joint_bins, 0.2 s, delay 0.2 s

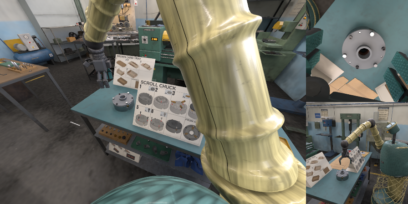R joints 149 -9 19 87 -2 -61 125, 764 42 235, -1 0 -100, 98 -21 -1, 107. Torso joints 557. Base. Head -20 40. Camera 129 -30 555, 72 -27 -64, -35 -94 0

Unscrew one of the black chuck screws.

122 128 127 139 125 144 128 77 128 128 128 128 128 128
